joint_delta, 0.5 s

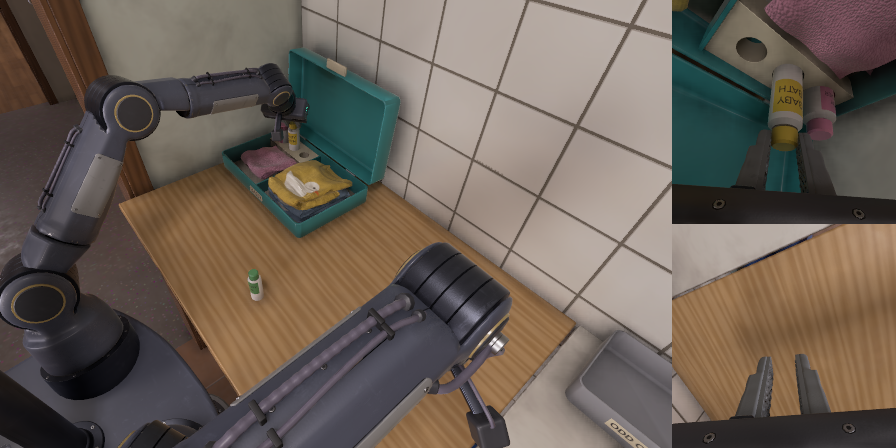R joints -21 -12 -26 97 -22 77 -74, 365 -362 211, 26 3 -97, -90 38 -23, 20. L joints -9 47 -14 53 -38 50 47, 733 312 119, 53 35 -77, -54 84 1, 22. Torso joints 405. Base. Camera 125 -417 670, 52 48 -71, 70 -72 3

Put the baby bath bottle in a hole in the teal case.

L501502496511498486507496 B500500500
